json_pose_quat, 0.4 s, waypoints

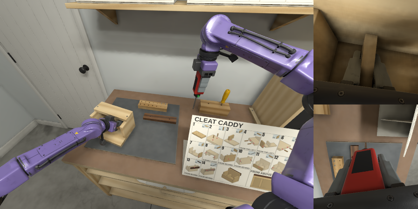R 519 -324 345, 0 0 -100, -97 24 0, 46. L 654 70 66, 60 -47 -64, 62 79 0, 22. Base. Head -15 43. Camera 131 -23 656, 70 -19 -68, -27 -96 0
{"right": {"position": [0.519, -0.324, 0.345], "rotation": [0.001, -0.615, 0.789, 0.001], "gripper": 0.046}, "left": {"position": [0.654, 0.070, 0.066], "rotation": [0.401, 0.296, 0.856, -0.139], "gripper": 0.022}, "base": [0.000, 0.000, 0.000], "head": [-0.270, 0.750]}

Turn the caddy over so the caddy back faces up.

{"right": {"position": [0.518, -0.324, 0.346], "gripper": 0.036}, "left": {"position": [0.653, 0.070, 0.088], "rotation": [0.402, 0.301, 0.854, -0.136], "gripper": 0.000}}
